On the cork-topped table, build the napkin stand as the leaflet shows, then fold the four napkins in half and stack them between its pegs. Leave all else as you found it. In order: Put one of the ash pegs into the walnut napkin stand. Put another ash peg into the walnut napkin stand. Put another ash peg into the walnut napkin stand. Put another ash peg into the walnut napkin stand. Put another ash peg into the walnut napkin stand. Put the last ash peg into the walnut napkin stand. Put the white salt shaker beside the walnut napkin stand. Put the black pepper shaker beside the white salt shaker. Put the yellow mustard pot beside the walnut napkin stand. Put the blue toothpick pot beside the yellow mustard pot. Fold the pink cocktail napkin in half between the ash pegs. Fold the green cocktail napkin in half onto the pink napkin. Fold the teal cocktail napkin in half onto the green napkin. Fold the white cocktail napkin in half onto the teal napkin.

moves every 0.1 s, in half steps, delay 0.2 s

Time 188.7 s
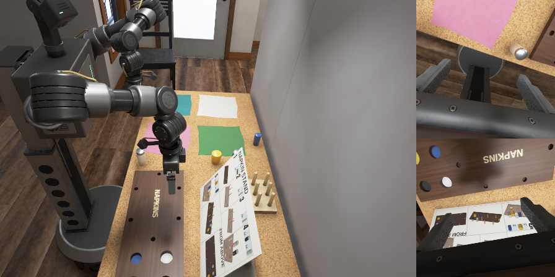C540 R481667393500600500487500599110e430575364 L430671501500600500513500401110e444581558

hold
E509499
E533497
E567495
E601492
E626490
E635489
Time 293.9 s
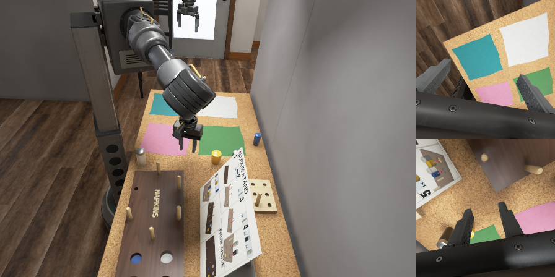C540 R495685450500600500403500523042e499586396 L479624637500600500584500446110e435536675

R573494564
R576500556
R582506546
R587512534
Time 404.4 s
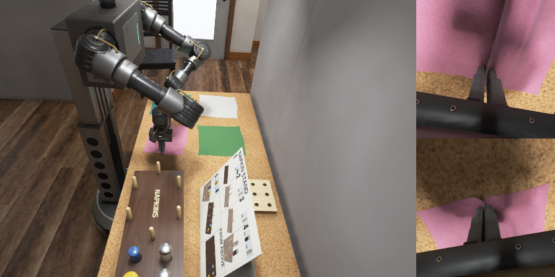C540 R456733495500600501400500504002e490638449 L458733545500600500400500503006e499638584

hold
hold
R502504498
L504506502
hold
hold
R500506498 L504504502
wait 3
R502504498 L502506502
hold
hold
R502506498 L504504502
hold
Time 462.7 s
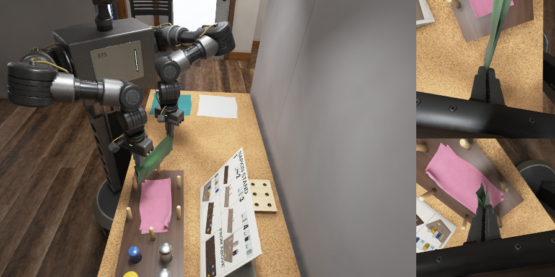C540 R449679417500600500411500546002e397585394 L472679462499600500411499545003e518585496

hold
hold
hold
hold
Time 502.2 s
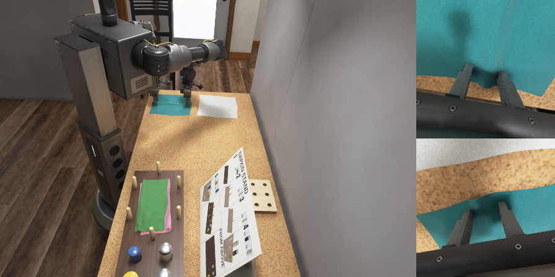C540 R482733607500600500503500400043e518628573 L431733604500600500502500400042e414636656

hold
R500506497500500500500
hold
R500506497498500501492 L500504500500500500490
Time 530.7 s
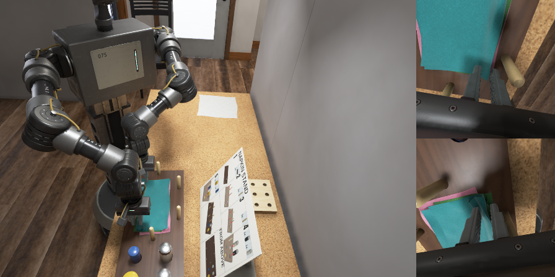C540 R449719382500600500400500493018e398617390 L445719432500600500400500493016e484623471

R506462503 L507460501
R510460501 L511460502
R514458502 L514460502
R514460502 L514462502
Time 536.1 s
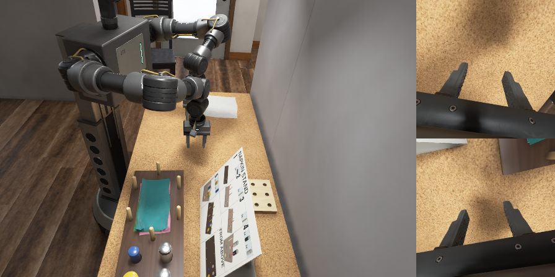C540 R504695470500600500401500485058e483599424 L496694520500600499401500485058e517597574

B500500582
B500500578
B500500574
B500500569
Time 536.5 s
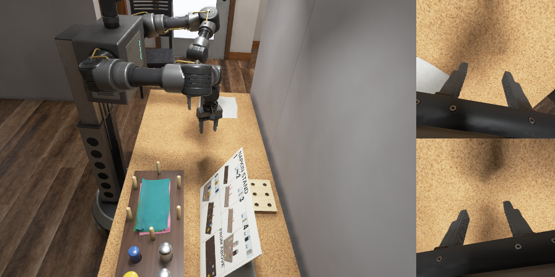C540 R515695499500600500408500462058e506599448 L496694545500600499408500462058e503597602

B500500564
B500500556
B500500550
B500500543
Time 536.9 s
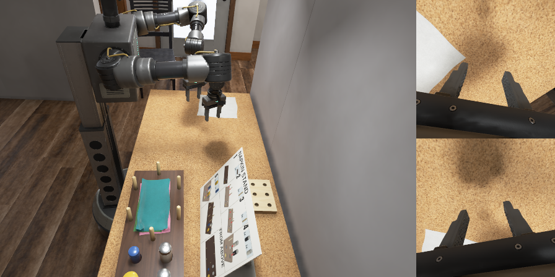C540 R519694521500600500416500446058e517599466 L491694563500600499416500446058e491597617

L501500498 B500500534
R501500498 B500500525
B500500516
R500500494 L501500496 B500500508
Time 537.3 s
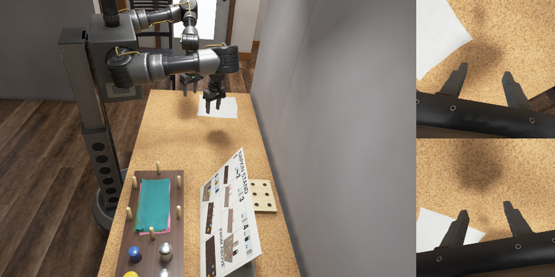C540 R519694538500600500424500435058e525599484 L486694576500600499424500435058e478597630

R499500496
hold
hold
hold
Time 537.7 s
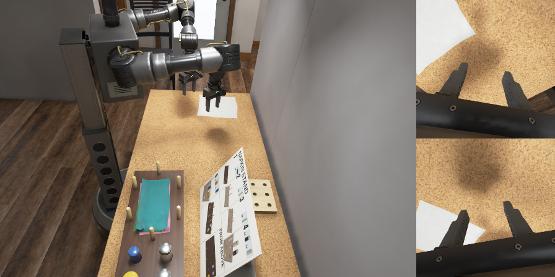C540 R519695540500600500425500433058e525599485 L485695578500600499425500433058e476597631

R501500503500502500500 L502502505500502500500
R502502505500506500500 L505502508500506500500
R503506510500508500500 L513506517502508501500
R505510517500510500500 L520508527500510500500
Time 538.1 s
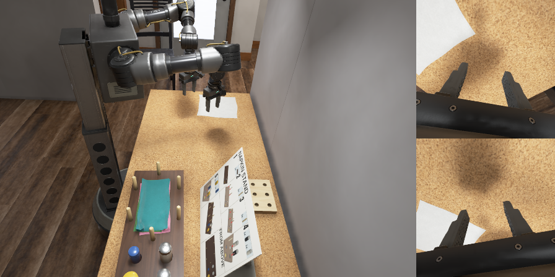C540 R519695540500600500425500434058e525599486 L486695578500600499425500434058e476598632

R508512524500514500500 L528514540500514500500
R510514529500518500500 L533516548500518500500
R511518534500520500500 L539518555500520500500
R510520536500522500500 L544518559500522500500
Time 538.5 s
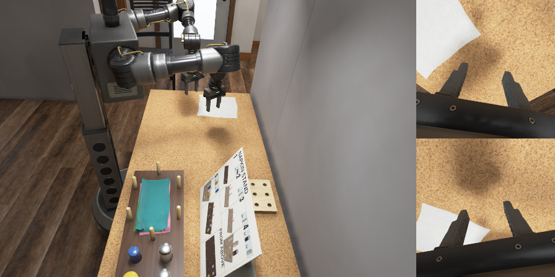C540 R520696542500600500421500439058e525601488 L489696582500600500421500439058e475598635

R511520538500522500500 L546520560500522500500
R511520538500522500500 L546520560501522498500
R511522540500522500500 L547520558501522498500e492504516
R511520540501522498500 L547520558500522500500e493502512
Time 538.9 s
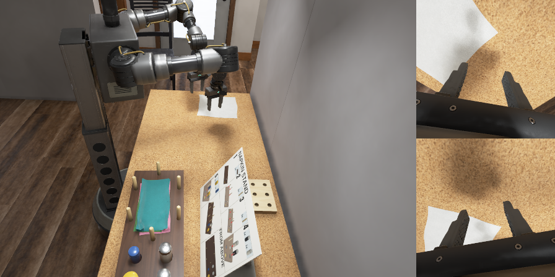C540 R523700549500600500413500451058e525605494 L497700593499600500413499451058e473601641

R510520542501522498500 L548520556500522500500
R510520542500522500500 L548520556500522500500
R510520542500524500500 L548520556501522498500
R509520544500524500500 L549520557501524498500
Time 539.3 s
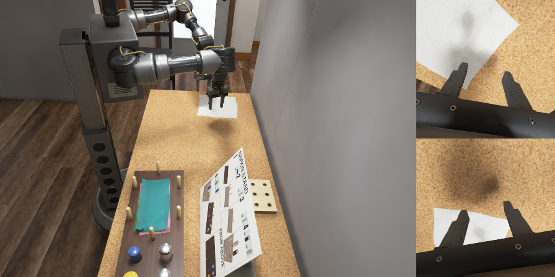C540 R525704558500600500406500466058e522610504 L508704606499600500406499466058e472603643

R509520546501522498500 L548520554501524498500
R509520546501522498500 L549520552501522498500
R509522544500522500500 L549520552500522500500e509532486
R509520544500522500500 L549520552500522500500
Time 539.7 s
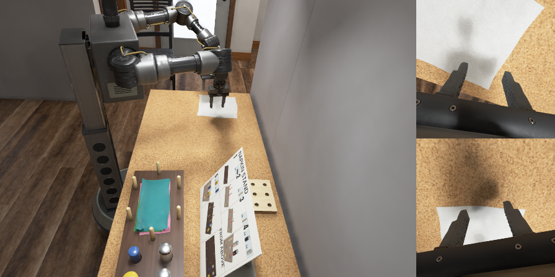C540 R527708567500600500402500481058e519615513 L517708616500600500402500481058e472606642

R509518544501522498500 L546518549500522500500
R508518543501520498500 L544518544501520498500e510534478
R507514534502516501500 L536514535501516498500e507538481
R503512527502512501500 L526512527501512498500e509536486
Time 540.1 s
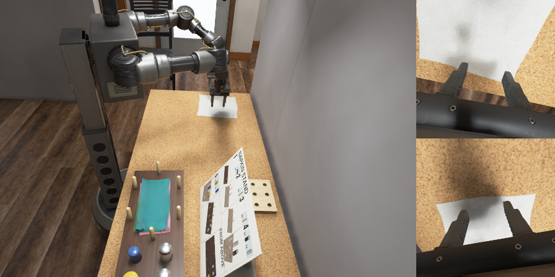C540 R529712575500600500400500495058e514619522 L527712626499600499400499496058e475612638

R504506518501510498500 L519508518501508498500
R501504513 L513504511502506501500
hold
R499502502500500500500
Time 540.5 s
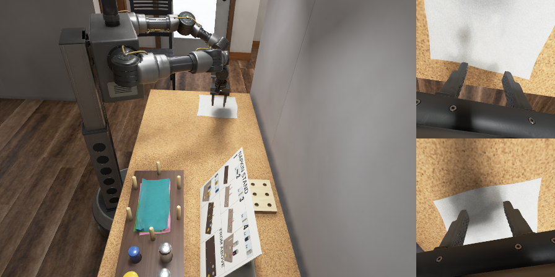C540 R530714580500600500400500503058e512621527 L531714630500600499400500503058e476617636

L500500500
hold
hold
hold
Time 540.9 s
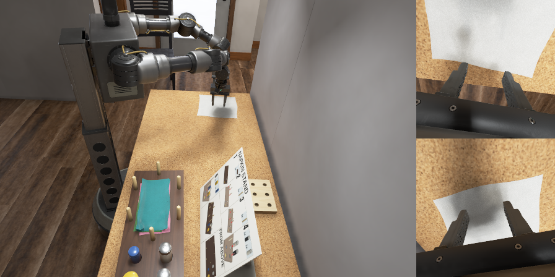C540 R530715581500600500400500504058e511622528 L532714631499600500400499504058e476617635

hold
L498500499
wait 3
R500502500 L500502500499500497500
R500506500 L500506500
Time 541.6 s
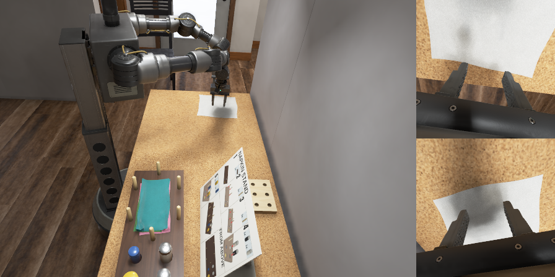C540 R530715581500600500400500504058e511621528 L532715631499600500400499504058e476617635

R500514500 L497512501
R500520500 L498518499
R500526500 L499526502
R499532502 L500534500
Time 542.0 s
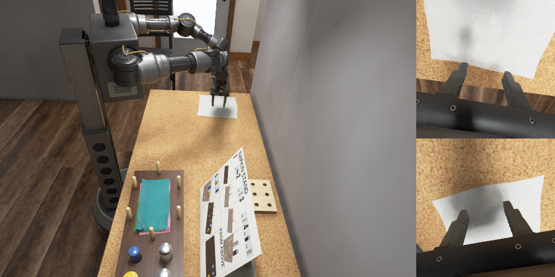C540 R530717581500600500400500504058e510623528 L532717631500600500400500504058e476619636

R499540502 L499540502500498500500
R497544501 L497542501
R500542500 L499542502e500542487
R499538502 L497540501e500542489
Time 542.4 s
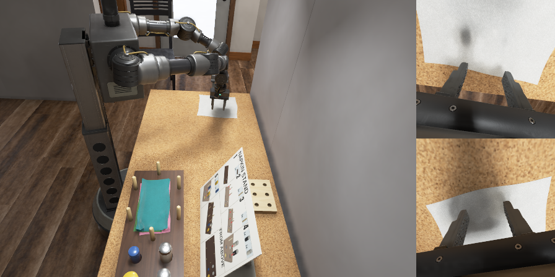C540 R530723581500600500400500504058e509627530 L532723631500600500400500504058e476623634

R500532500 L497532501
R499526502 L499524502
R500516500 L500518500
R500510500 L500510500
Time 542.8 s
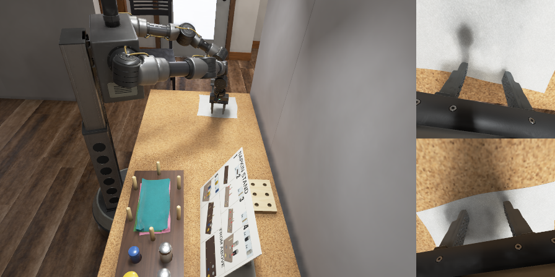C540 R530731581500600500400500504058e506633532 L531730632500600499400500503058e476631632

L500504500
R500502500 L500502500
hold
hold
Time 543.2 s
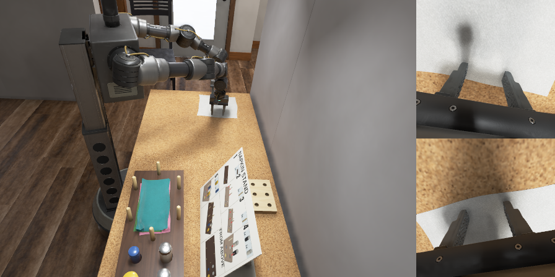C540 R530732581500600500400500504058e505635532 L531732632500600499400500504058e476632631

hold
R500502500 L500500500
R500504500 L500504500
R500506500 L500508500
R500508500 L500510500
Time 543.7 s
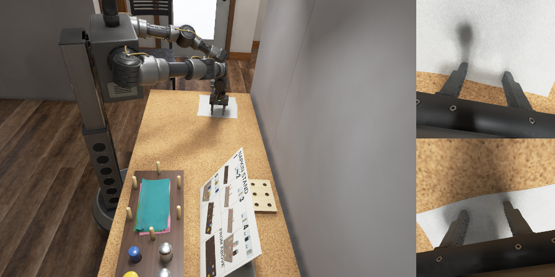C540 R530732581500600500400500504058e505635533 L532732632501600500400501504058e476633630

R500508500 L500508500
R498508499 L500508500
hold
hold
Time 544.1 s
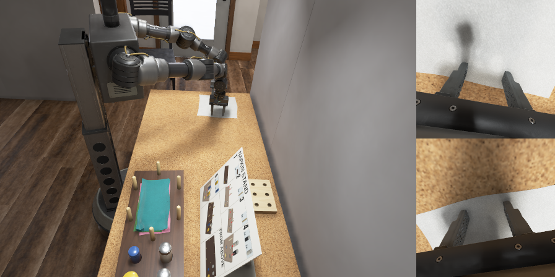C540 R530733581500600500400500504058e504636533 L531733632500600500400500503058e476634629

L500510500
hold
L500508500
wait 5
R500508500499498502500
hold
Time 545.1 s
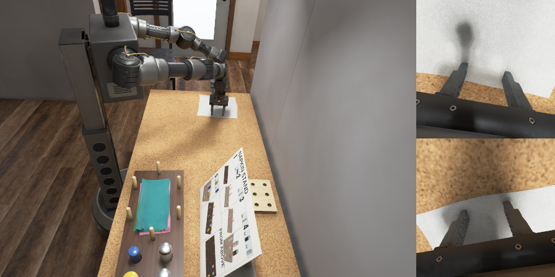C540 R530733581500600500400500504058e504636533 L531733632500600500400500503058e476634629

hold
L500508500499500502500
hold
hold
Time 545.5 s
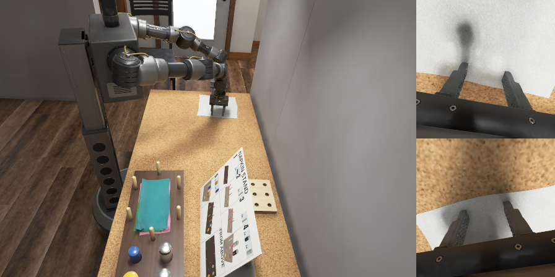C540 R530733581500600500400500503058e504636534 L531733632500600500400500503058e476634629

L497508501
L498508499
hold
hold
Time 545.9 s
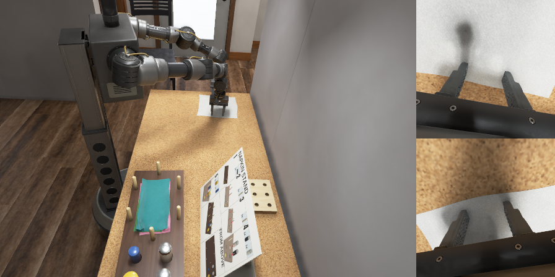C540 R530733581500600500400500503058e504636534 L531733632500600500400500503058e476634629

hold
R500508500500500500493 L500508500500500500493
hold
R500508500502500501490 L500510500
L500510500499500502504
R501508498500500500509
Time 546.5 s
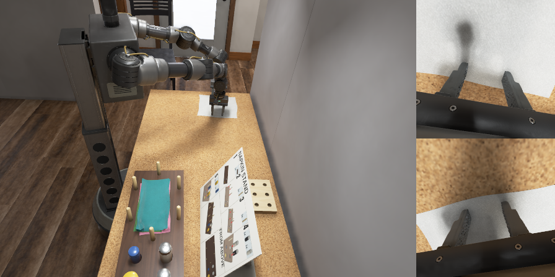C540 R530733581500600500400500503046e504636533 L531733632500600500400500503058e476634628

hold
L498508499
R498510499499500502500
R498510499499500502493 L498508499498500499504
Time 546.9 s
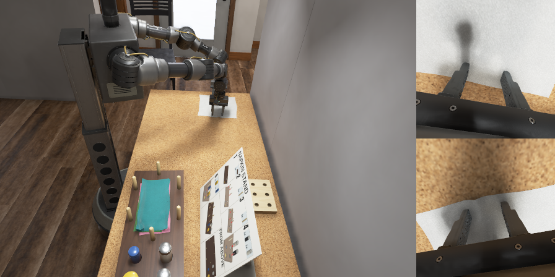C540 R530733581500600500400500504053e504636533 L532733632500600500400500503053e477634628

R498508499
hold
L502510501
R500510500500500500495 L502510501500500500504
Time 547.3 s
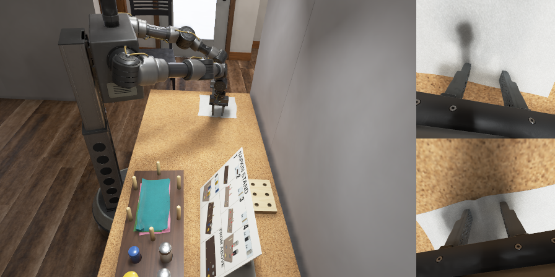C540 R530733581500600500400500504047e504636533 L531733632500600500400500503048e476634629

L502508501
R500508500
hold
hold
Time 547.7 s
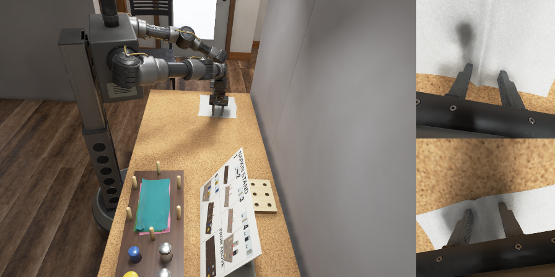C540 R530733581500600500400500504042e504636533 L531733632500600500400500503043e476634629

R500508500500500500490 L503508499500500500490
R500508500499500502490
R502510501499500502494 L501508498499500502493
hold
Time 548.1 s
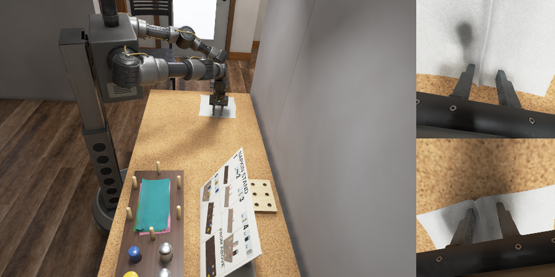C540 R530733581500600500400500504033e504636533 L531733632500600500400500503034e476634629

R500508500500500500490 L500510500498500499491
R500508500502500501490
R498508499502500501503 L497510501
L499510502499500502503
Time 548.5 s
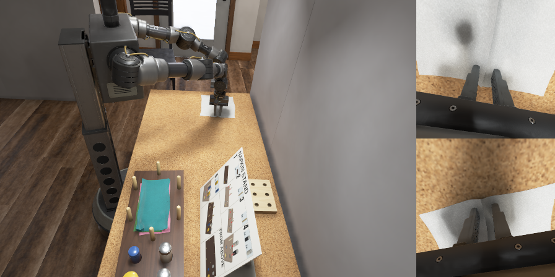C540 R530733581500600500400500504019e504636533 L532733632500600500400500503020e476634629

hold
hold
hold
hold
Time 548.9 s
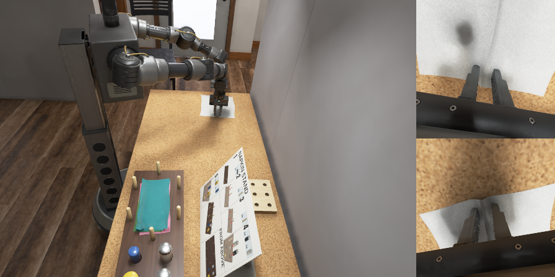C540 R530733581500600501400500504021e504636533 L532733632500600500400500503021e476634628

hold
R500510500499500502490 L498508499500500500490
R500510500499500502490 L498510499500500500490
R500508500500500500490
L500508500
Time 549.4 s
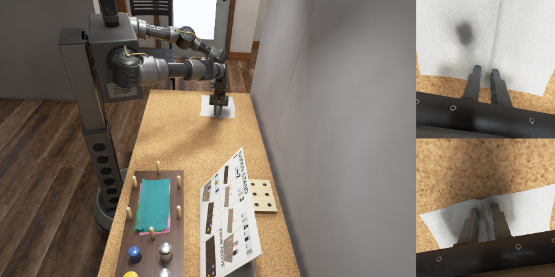C540 R530733581500600500400500504014e504636533 L531733632501600500400501503013e476634629

R500510500499500502495 L500508500499500502493
L500510500499500502494
R501508498500500500503 L499510502500500500504
R501508498500500500500
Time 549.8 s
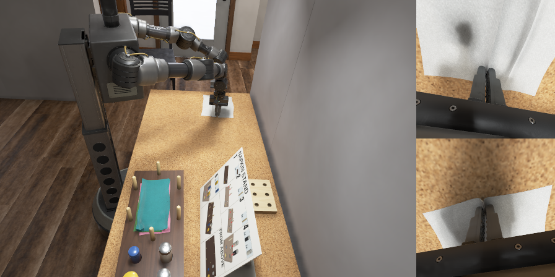C540 R530733581500600500400500504005e504636534 L531733632500600500400500503004e476634628

R501508498500500500495 L499508502500500500495
R500510500
hold
L499510502
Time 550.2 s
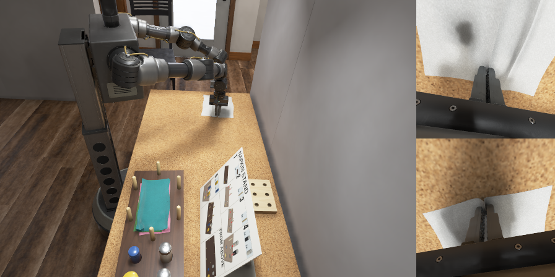C540 R530733581500600500400500503003e504636533 L531733632500600500400500503002e476634629

R501508498
hold
hold
hold
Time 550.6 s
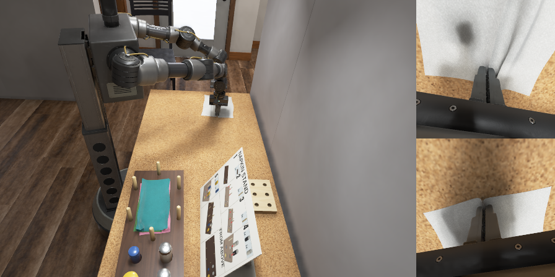C540 R530733581500600500400500503002e504636533 L531733632500600500400501503002e476634629

R501506498 L499506502
R501502498497500501500 L499500502499502502500
R501492498 L499492502
R501480498 L500480500
R501466498 L500466500
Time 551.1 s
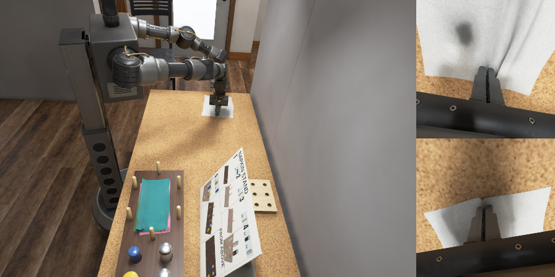C540 R530733581500600500400500503002e504635533 L531733632500600499400500504002e476633629

R501456498 L498456499
R499452497 L499450502
R500448500 L500446500
R498446499 L499446502
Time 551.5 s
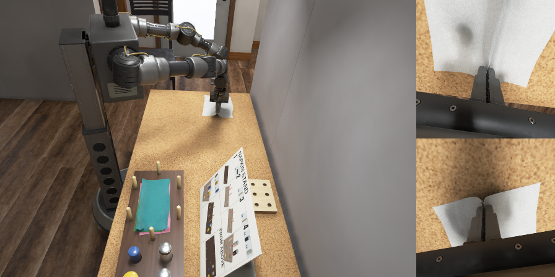C540 R530726581500600499400500503002e506632532 L531726632500600500400500504002e476629632

R501444498 L500446500
R499444497 L499444502
R499446497 L498444499
R500448496500498500500 L495448496502498501500
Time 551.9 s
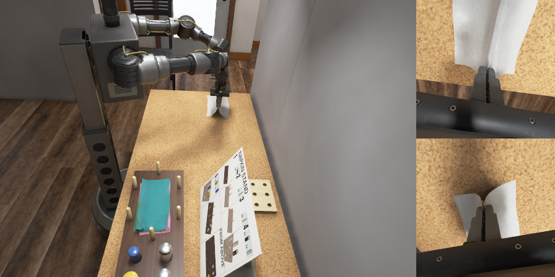C540 R530715581500600500400500503002e510623528 L531715632500600499400500504002e475619637

R497454490500496500500e514456484 L491454490502496501500
R496462482499492502500e516454480 L481462482499492502500
R495468473499488502500e521458472 L475468476500488500500
R495476468499486502500e521468467 L467476469500484500500
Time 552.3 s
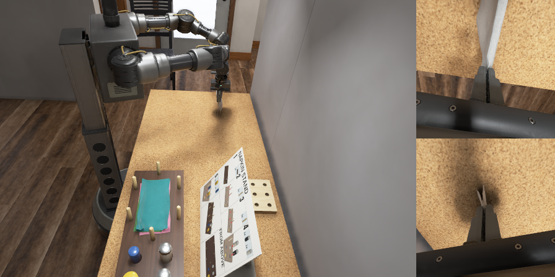C540 R530705580500600500400500501002e513615525 L530705630500600500400500501002e474613640

R493478466500484500500e520472463 L466478466500484500500
R494478464500484500500e518478462 L464478463499484502500
R492478463500482500500 L465480462499484502500e491482514
R492480465500482500500 L463480461500484500500e492476510
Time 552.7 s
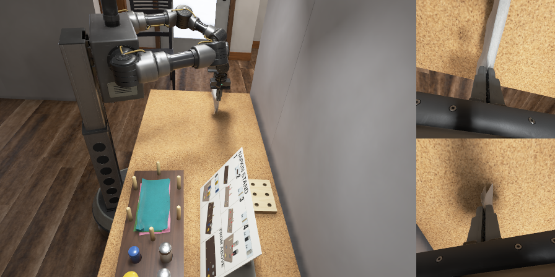C540 R528701574500600500400500491002e517609518 L523701624500600500400500491002e471609646

R493478466500484500500 L463476461500482500500e493468508
R492480465499484502500 L461480460500482500500e493476506
R492480465497484501500e508466473 L463482461499484502500e496476500
R495478468498484499500e505460474 L465480462499484502500e496468499
